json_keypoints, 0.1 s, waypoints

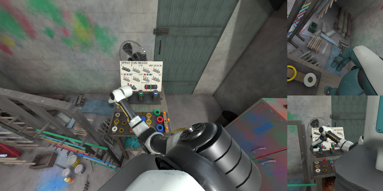R 564 -195 920, 9 -9 -99, 78 62 2, 42, tips 15 19 124, 23 75 125, 6 75 125, -10 40 66, -21 39 59. Base. Head -40 45. Camera 56 -55 1538, 54 -45 -71, -64 -77 0
{"arm": {"points": [553.2, -184.3, 1039.1, 540.3, -214.2, 919.6, 588.4, -175.7, 920.6], "thumb": [15.1, 18.6, 124.4], "index": [23.5, 75.2, 125.0], "middle": [6.0, 75.2, 124.9], "ring": [-9.6, 40.2, 66.2], "little": [-21.2, 38.6, 59.5]}, "base": [0.0, 0.0, 0.000], "head": [-0.693, 0.790]}

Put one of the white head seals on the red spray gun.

{"arm": {"points": [550.9, -182.0, 1015.3, 527.9, -202.4, 895.4, 575.5, -163.8, 895.3], "thumb": [15.2, 18.3, 123.8], "index": [23.4, 75.3, 125.1], "middle": [6.0, 75.4, 124.9], "ring": [-9.7, 39.8, 66.4], "little": [-21.0, 38.5, 59.4]}, "base": [0.2, -0.1, 0.000], "head": [-0.682, 0.791]}
